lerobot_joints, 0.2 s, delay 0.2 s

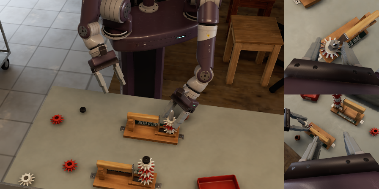R joints 45 -15 49 126 -82 -37 -151, 353 -290 1103, 67 18 -72, 26 -97 -1, 62. L joints -23 29 60 64 -89 -31 -135, 460 -100 954, 17 -62 -76, -96 -27 0, 55. Torso joints 820. Base. Camera 1273 -517 2001, -66 24 -71, 34 94 1
{"right_j1.pos": 44.5, "right_j2.pos": -14.7, "right_j3.pos": 49.0, "right_j4.pos": 126.1, "right_j5.pos": -81.8, "right_j6.pos": -37.0, "right_j7.pos": -150.9, "right_grip.pos": 66, "left_j1.pos": -22.5, "left_j2.pos": 28.9, "left_j3.pos": 60.0, "left_j4.pos": 64.0, "left_j5.pos": -89.5, "left_j6.pos": -30.5, "left_j7.pos": -134.9, "left_grip.pos": 59, "t1.pos": 820.1, "forward.pos": 0.0, "left.pos": 0.0, "turn_left.pos": 0.0}

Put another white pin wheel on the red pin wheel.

{"right_j1.pos": 48.0, "right_j2.pos": 0.6, "right_j3.pos": 50.7, "right_j4.pos": 112.4, "right_j5.pos": -82.6, "right_j6.pos": -37.9, "right_j7.pos": -155.4, "right_grip.pos": 80, "left_j1.pos": -21.5, "left_j2.pos": 26.8, "left_j3.pos": 60.6, "left_j4.pos": 65.7, "left_j5.pos": -90.0, "left_j6.pos": -31.1, "left_j7.pos": -135.3, "left_grip.pos": 75, "t1.pos": 822.7, "forward.pos": 0.0, "left.pos": 0.0, "turn_left.pos": 0.0}
